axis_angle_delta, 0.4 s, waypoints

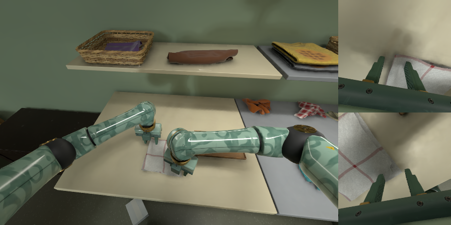R 346 -12 860, 2 -1 -100, -36 -93 0, 45. L 480 133 834, 0 -1 -100, 0 -100 1, 44. Base. Head 6 46. Camera 136 8 1405, 69 7 -72, 10 -99 0

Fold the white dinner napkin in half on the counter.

right position: 0.2 0.1 -0.1; rotation: 0.02 -0.09 1.00 6.4
left position: 0.0 0.0 -0.2; rotation: 0.98 0.17 0.09 0.2; gripper: 4.4
base: 0.0 0.0 0.0
